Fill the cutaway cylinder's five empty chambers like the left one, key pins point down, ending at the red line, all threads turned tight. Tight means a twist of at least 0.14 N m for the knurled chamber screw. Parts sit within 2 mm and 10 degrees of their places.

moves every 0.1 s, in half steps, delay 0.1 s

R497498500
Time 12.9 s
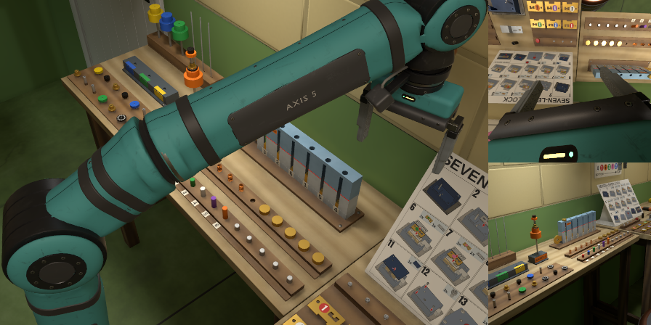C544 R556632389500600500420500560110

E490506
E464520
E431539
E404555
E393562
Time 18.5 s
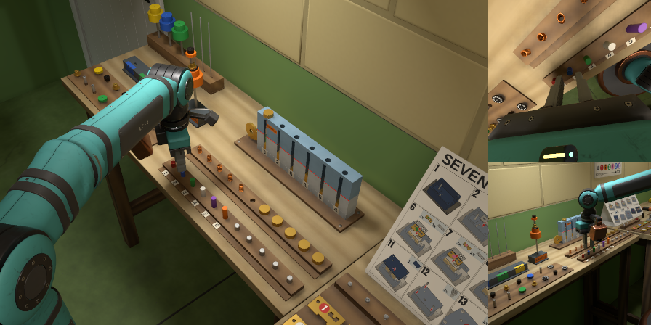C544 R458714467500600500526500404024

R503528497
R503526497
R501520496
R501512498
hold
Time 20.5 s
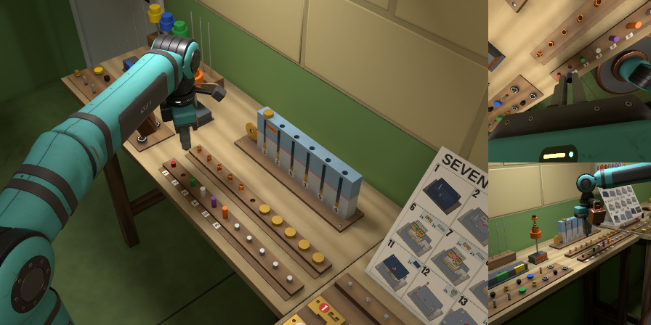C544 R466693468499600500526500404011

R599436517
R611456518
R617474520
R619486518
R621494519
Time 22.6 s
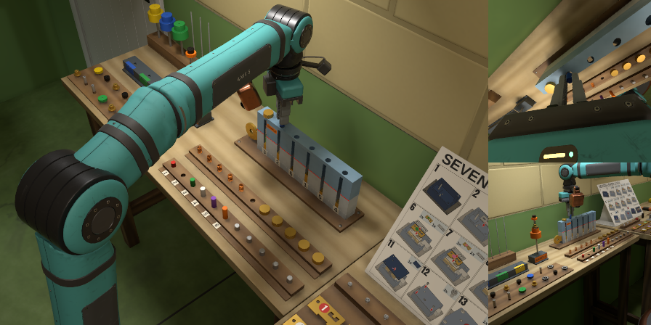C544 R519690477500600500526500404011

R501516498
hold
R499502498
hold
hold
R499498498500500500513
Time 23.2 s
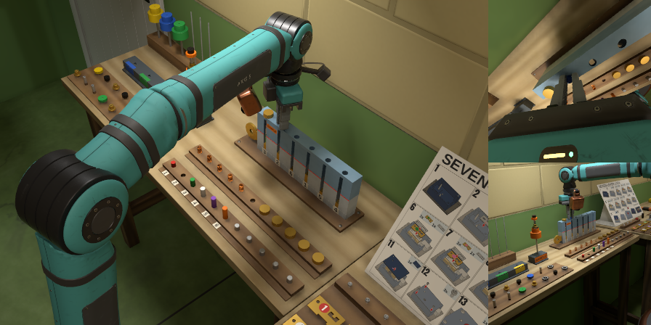C544 R519692477500600500526500404011

hold
hold
hold
R497490497
R494474490
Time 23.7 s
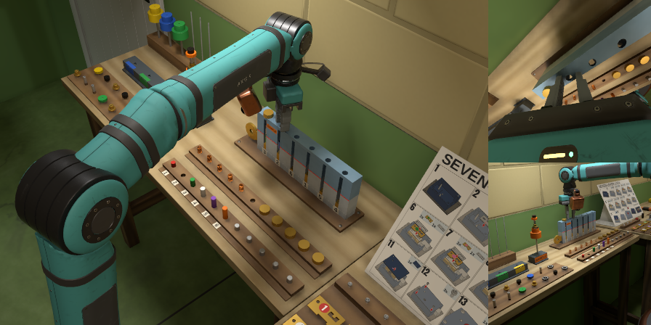C544 R519691477500600500526500404024

R485468471
R472472443
R459482416
R449488399
R445494392
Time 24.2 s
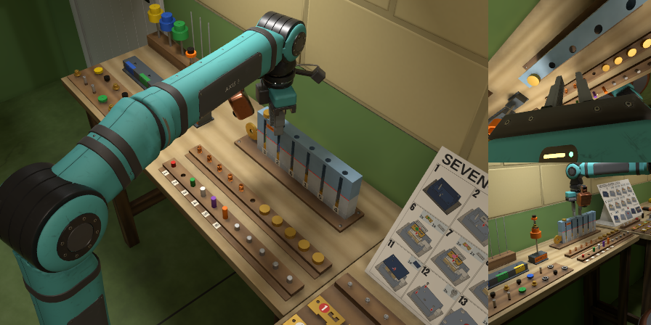C544 R511687462500600500526500404024

R443498391
R443502389
R445510390
R446524394
R450544401
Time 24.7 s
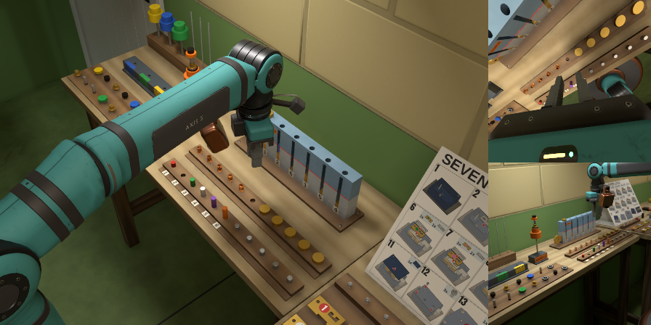C544 R500689439500600500526500404024

R456566418
R466588435
R477596456
R486592474
R494572486
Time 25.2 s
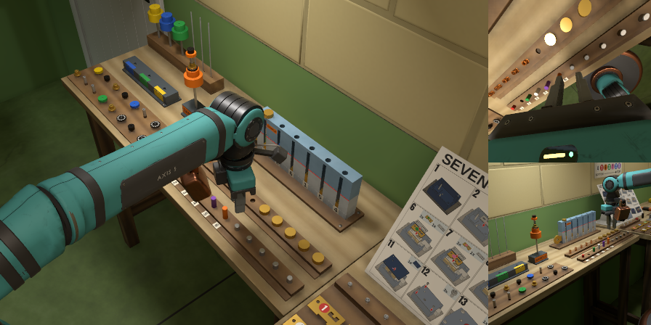C544 R493708425500600500526500404024

R496552493
R497532497
R499518498
hold
hold
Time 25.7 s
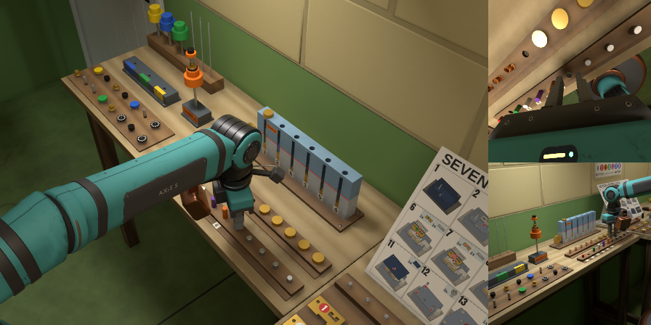C544 R493716425500600500526500404024

R500498500
hold
hold
hold
R498512499
R498524499
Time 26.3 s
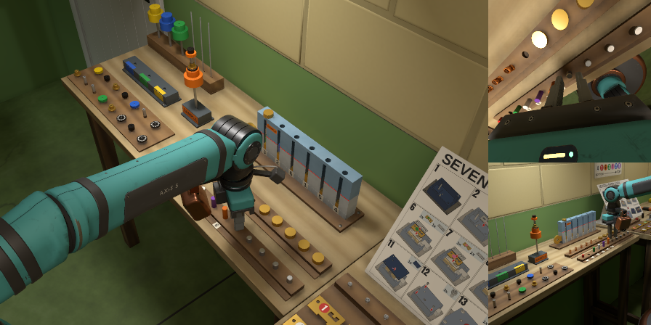C544 R493718425500600500526500404024

R498526499
R498518499
hold
hold
hold
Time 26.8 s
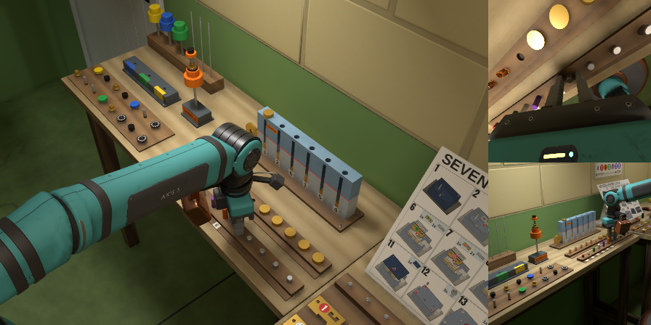C544 R493721425500600500526500404024

R501498498500500500483
hold
hold
hold
R498488499
R498470499
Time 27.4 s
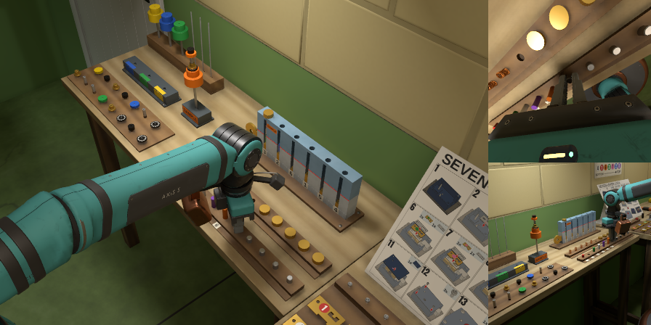C544 R493721425500600500526500404011

R500442500
R501412502
R506390514
R513382528
R524388550
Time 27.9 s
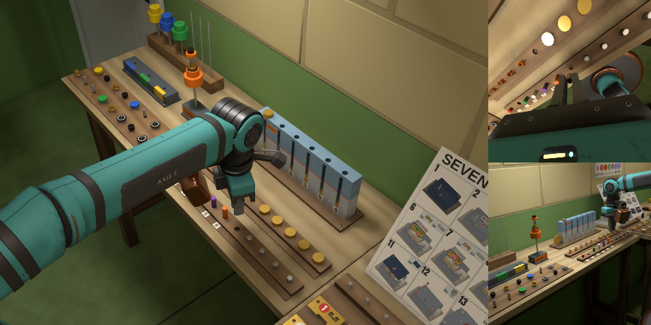C544 R494699428500600500526500403011

R535400570
R544422589
R553444603
R556466613
R557484617
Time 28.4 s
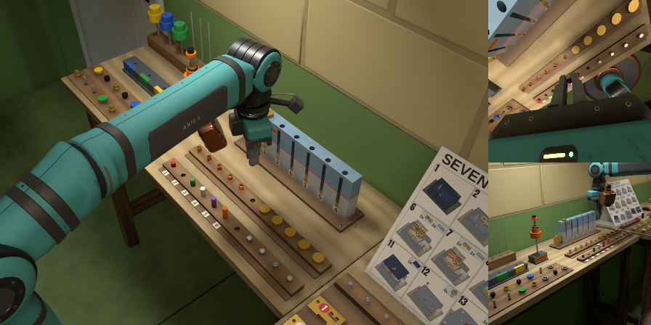C544 R504684447499600499526500403011

R557494617
R558498615
R554502608
R545506593
R532512565
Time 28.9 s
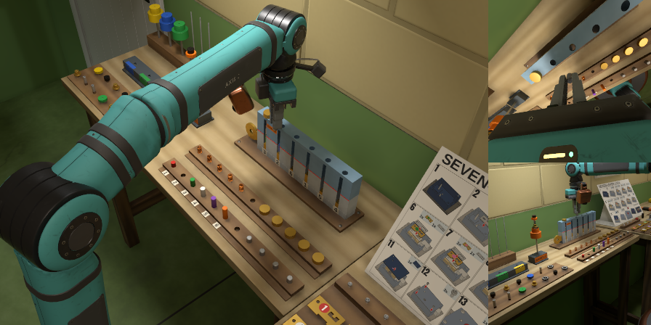C544 R518685475499600499526500404011

R518518534
R506518510
R499512502
hold
hold
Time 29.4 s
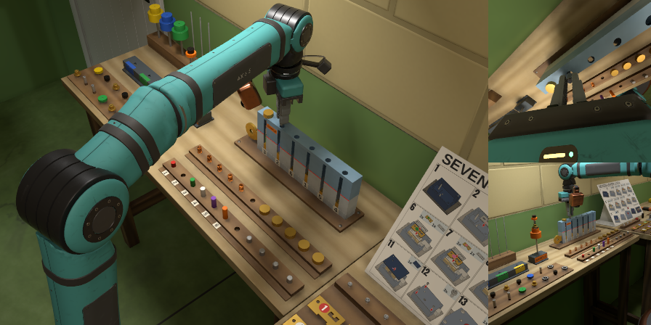C544 R519688478500600500526500404011

hold
R499498498
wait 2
R501498498
R501500496
R501504496
R499508498
R499510498
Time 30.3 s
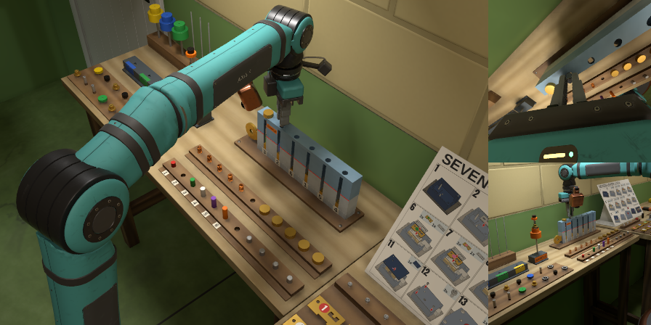C544 R519689478500600500526500404011

R499510498
R501510498
R498510499
R498508499
hold
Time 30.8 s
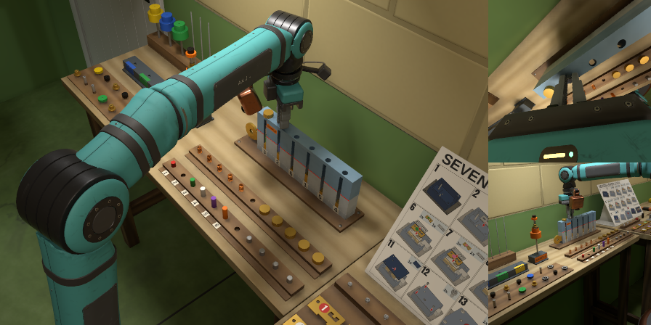C544 R519692478500600500526500404011

hold
hold
R501498498500500500513
hold
hold
hold
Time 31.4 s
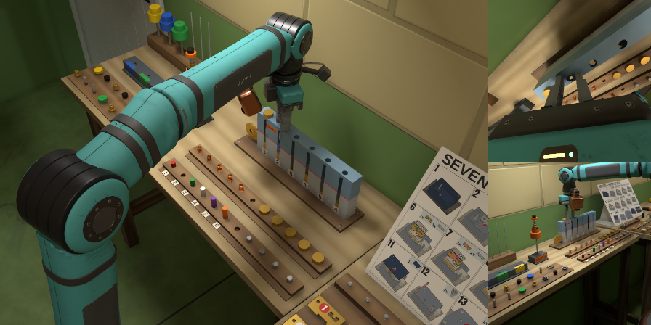C544 R519692478500600500526500404024

R496492499
R490478499
R472468503
R439470510
R408480517
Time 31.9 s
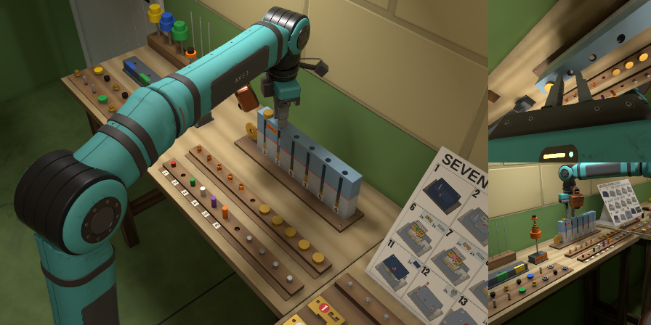C544 R515688478500600500526500403024

R387490521
R376496522
R373502524
R376512522
R380528521
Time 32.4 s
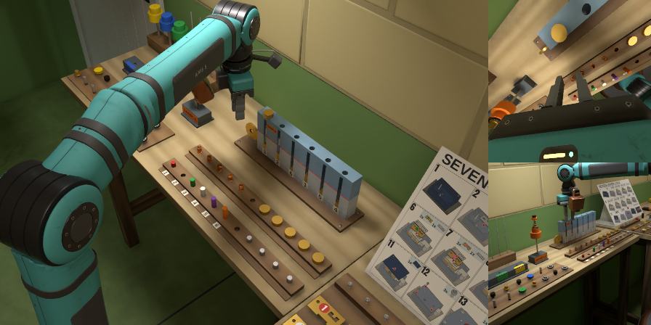C544 R488688484500600500526500404024

R393552521
R410578517
R435594511
R460596504
R479586501
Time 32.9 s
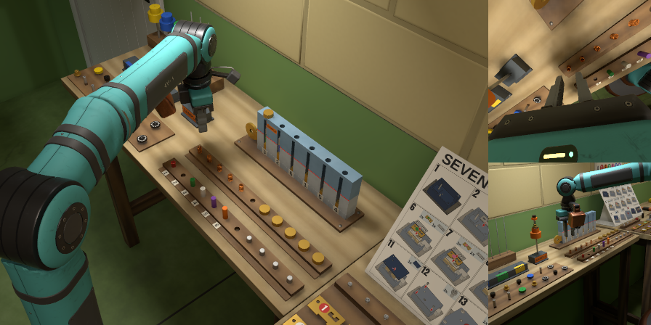C544 R469707488500600499526499403024

R492564498
R496542499
R499520498
R499510498
R501502498
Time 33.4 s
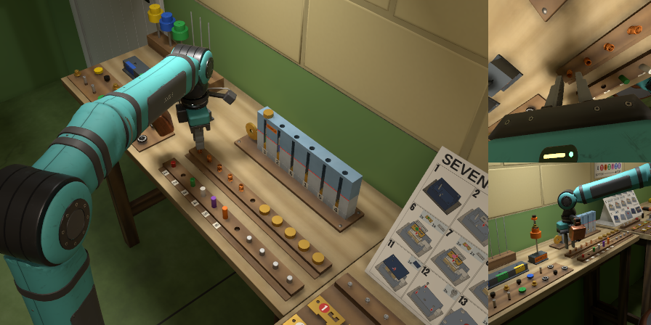C544 R468715488500600500526500404024

hold
hold
hold
R501510498
R501522498
R501524498
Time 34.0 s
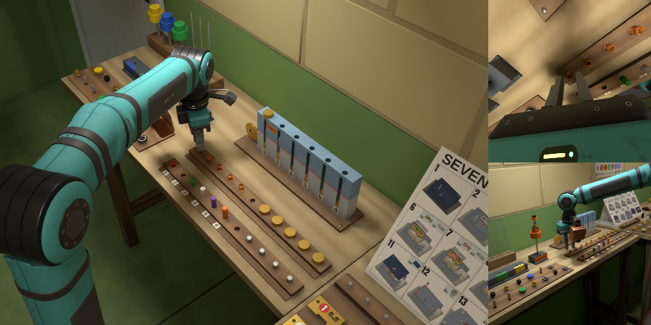C544 R468718488500600500526500404024

R501516498
hold
R499502498
hold
R499498498500500500484
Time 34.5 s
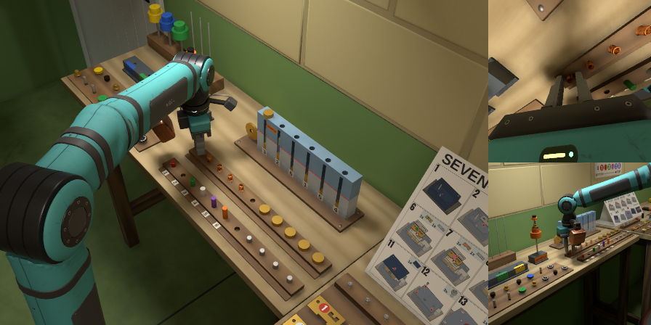C544 R468720488500600500526500404024

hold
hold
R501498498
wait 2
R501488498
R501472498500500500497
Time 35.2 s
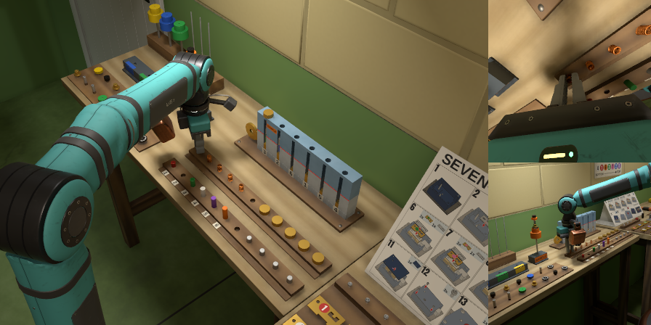C544 R468720488500600500526500404011

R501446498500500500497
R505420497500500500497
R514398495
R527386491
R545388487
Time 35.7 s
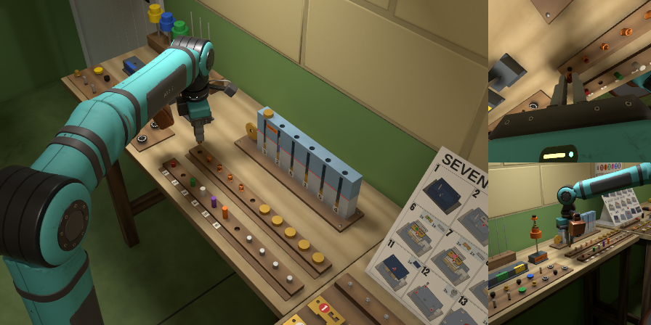C544 R469705488500600500526500404011

R566398485
R586416482
R603436479501500498497
R613458475501500498497
R620476473501500498497
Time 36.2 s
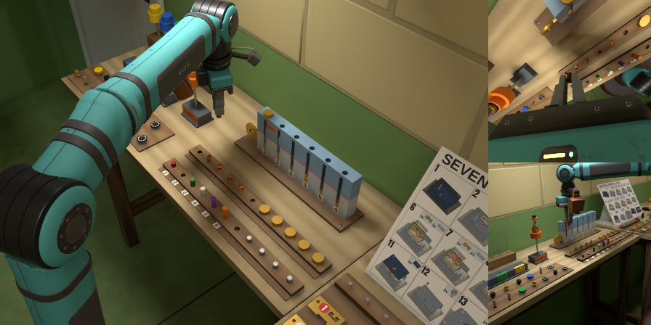C544 R490684484499600500527500404011

R621490473500502500497
R620494473498502499497
R608502476499500498497
R590508481499500498497
R560514485501500498497
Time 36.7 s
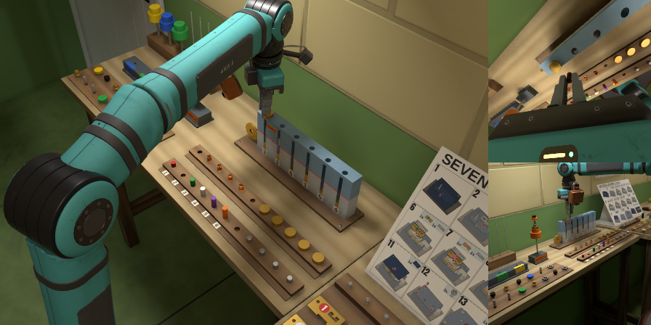C544 R513683479499600500526500403011

R531518492501500498497
R509516496501500498497
R501510498500500500497
R498504499500500500497
R498500499500500500497
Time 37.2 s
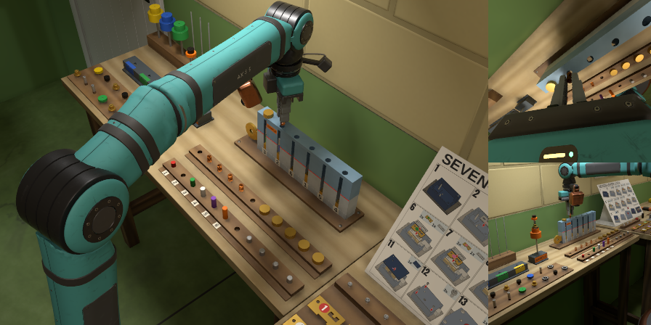C544 R519687478500600500526500403011

R498498499501500498497
R499498498500500500497
R499498498500500500497
R499498498500500500497
R499498498500500500497
R499500498500500500497
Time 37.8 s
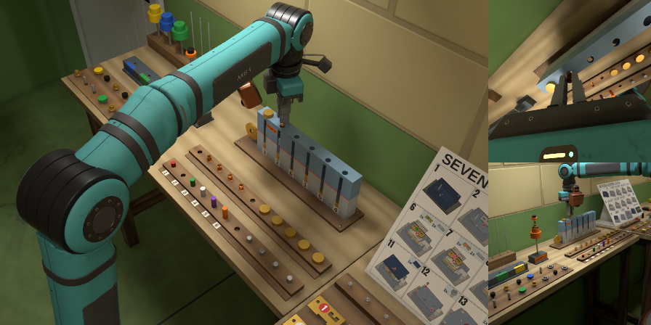C544 R519687478500600500526500403011

R499504498500500500497
R498508499500500500497
R498510499500500500497
R499512498500500500497
R499512498500500500497
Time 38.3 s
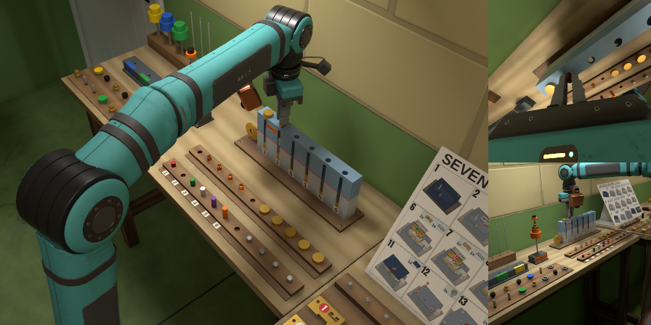C544 R519689478500600499526500404011

R499510498500500500497
R500510500500500500497
R500510500500500500497
R501506498500500500497
R499500498500500500497
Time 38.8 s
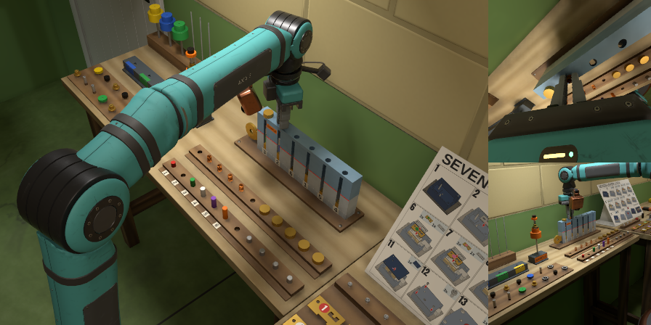C544 R519692478500600499526499404011

R499498498502500501497
R499498498502500501497
R499498498500500500497
R499496498500500500514
hold
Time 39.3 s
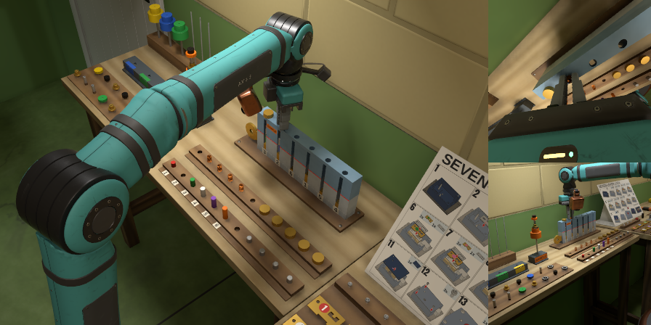C544 R519692478499600500526500404022

hold
hold
R499492498500500500512
R496478491
R491466473
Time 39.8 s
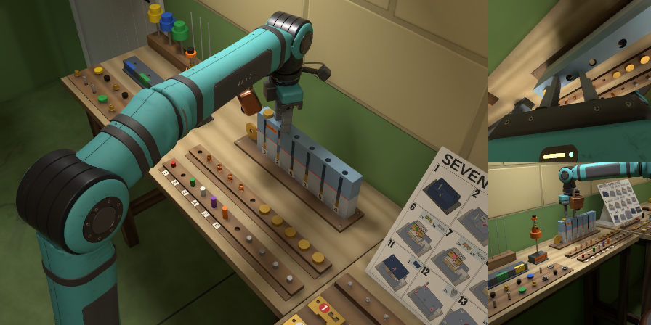C544 R519691477499600500526500404037

R483470439
R474482406
R467496383
R465512378
R468532381
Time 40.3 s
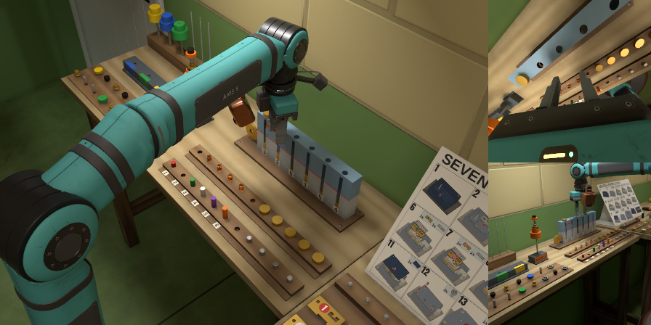C544 R514688457499600500526500404037

R471554393
R475580410
R481596433
R487600457
R494588478
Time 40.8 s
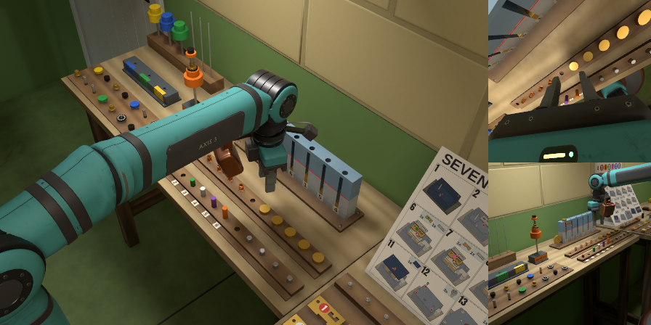C544 R509709438499600500526500404037

R496566491
R497544495
R497524497
R498512499
hold
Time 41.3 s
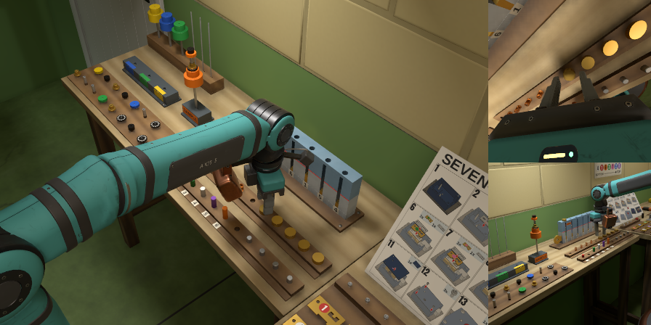C544 R508717437499600500526500404037

hold
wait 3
R499510498
R498522499
R498524499
R500516500501500498500
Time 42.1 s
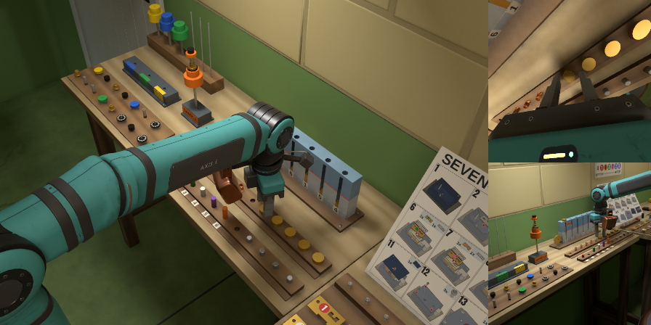C544 R508720437499600500526500404037

hold
R499502498
hold
R498498499500500500479
hold
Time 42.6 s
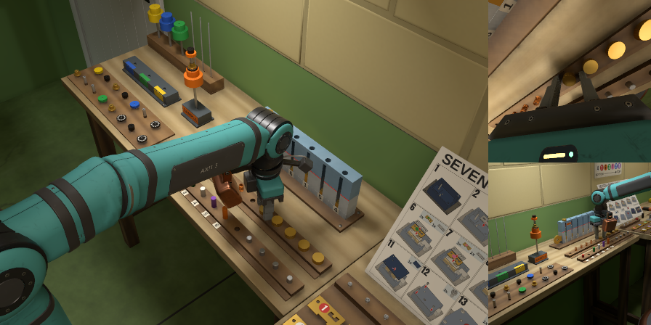C544 R508722437500600500526500403036

hold
hold
R499488498
R499472498
R500446500
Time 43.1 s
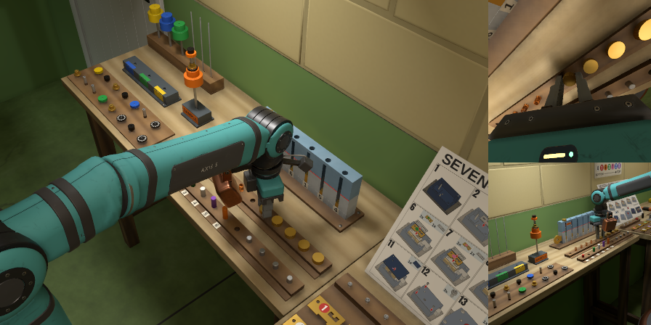C544 R508719437500600500526500404024

R501418504
R503398513
R505386526
R511388544
R518398565
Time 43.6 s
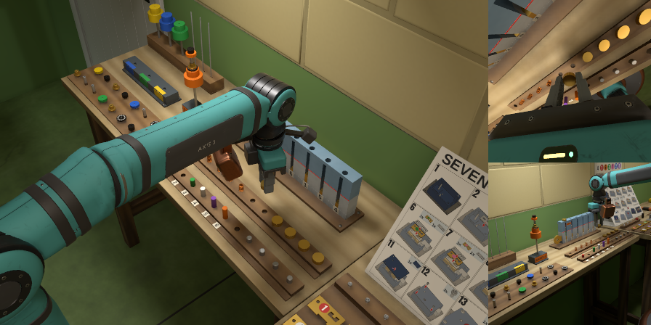C544 R510696443500600500526500404024

R524418585
R528440603
R528462611
R529478614
R528494605
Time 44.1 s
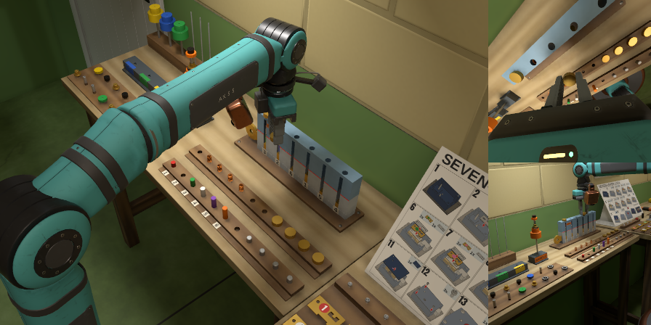C544 R516685464500600499526499404024

R523506589
R516514562
R508518531
R502514507
R499510498
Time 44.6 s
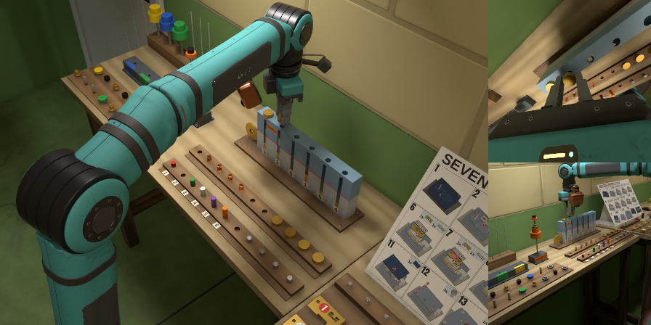C544 R519688478500600500526500404024

hold
hold
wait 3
R500500500
R500504500
R498508499
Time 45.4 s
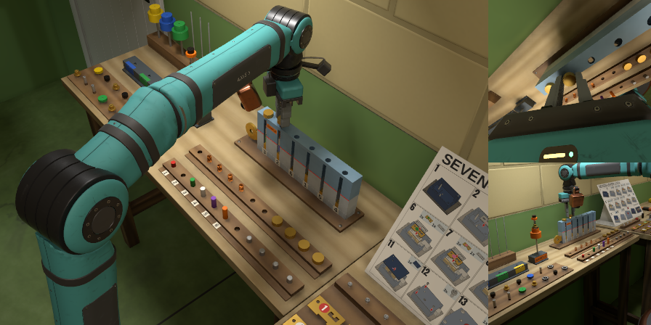C544 R519689478500600500526500403024

R499510498
R499508498
R499506498
hold
hold
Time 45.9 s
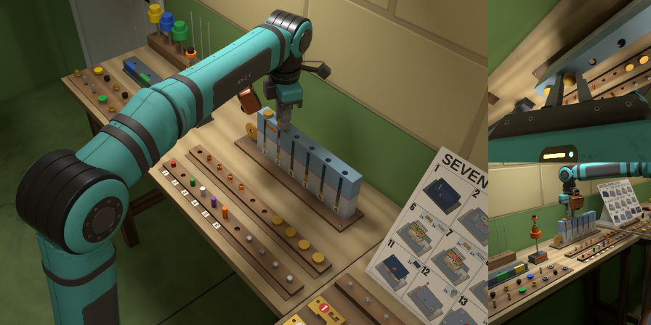C544 R519691478500600500526500404024

R498500499500538500500
R498500499500576500500
R498500500500604500500
R500500498500608500500
R500498498500608500500
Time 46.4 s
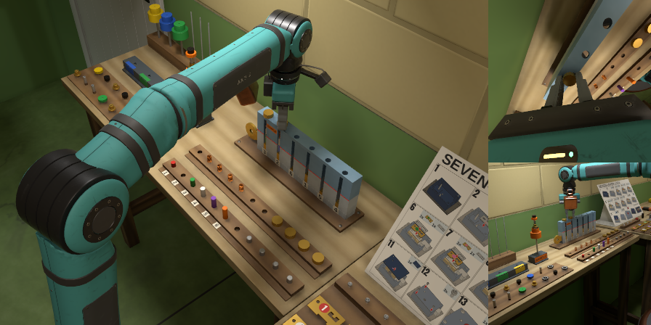C544 R519691478500600500472500404024

R499498498500604500500
R499498498500584500500
R499498498500558500500
R499498499500542500500
R499498499500536500500
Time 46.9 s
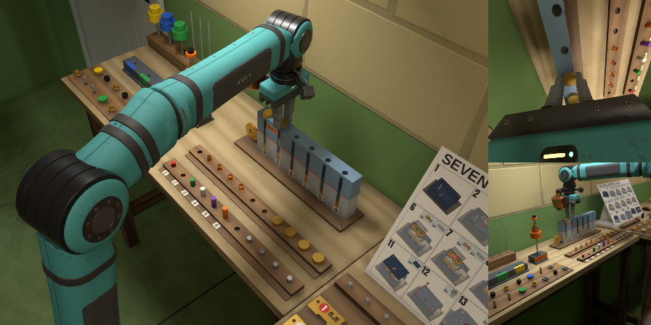C544 R519691478500600500422500437024

R498498499500536500500
R498498499500540500500
R498498499500560500500
R498498499500570500500
R498498499500518500500
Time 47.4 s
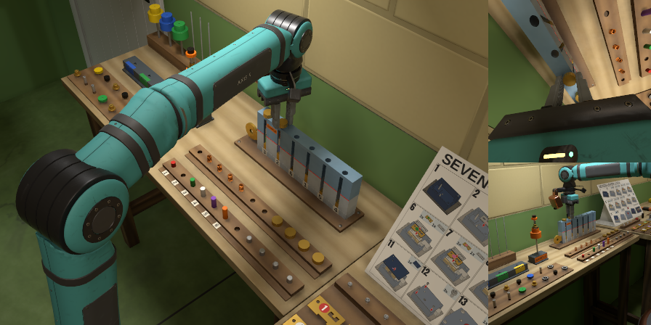C544 R519691478500600500403500478024

R500498500500442500510
R500498500500388500507
R499498497500372500500
R499498497500370500500
R499498499500370500500
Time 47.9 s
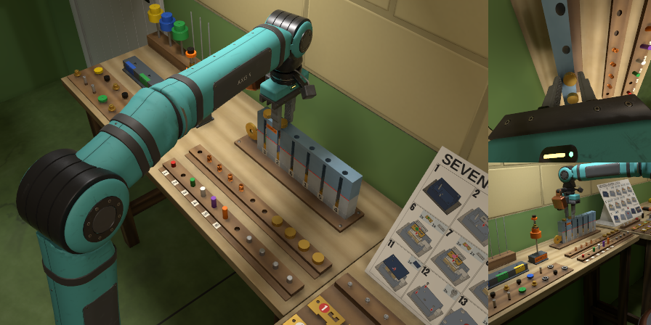C544 R519691478500600500445500417031

R499498498500368500500
R499498498500368500500
R498498498500370500500
R498498498500386500500
R498498500500462500500
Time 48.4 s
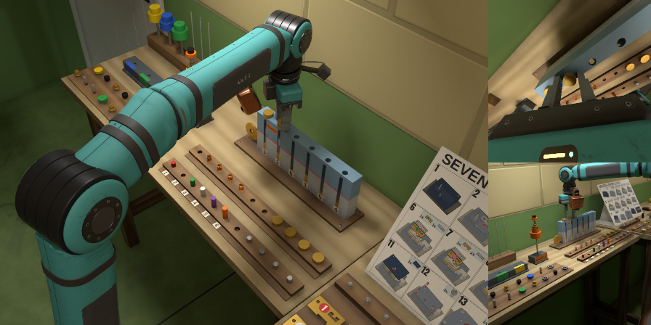C544 R519691478500600500542500409031

R499496497500548500485
R499498497500610500500
R499498497500628500500
R498498498500632500500
R500498498500632500500
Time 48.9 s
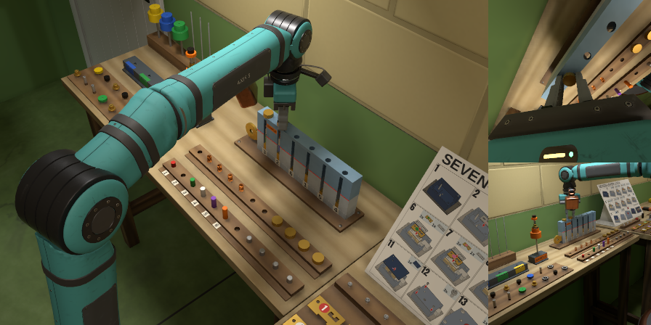C544 R519691478500600500466500406024

R500498498500632500500
R499498498500630500490
R499498498500630500500
R498498499500614500500
R498498499500538500500
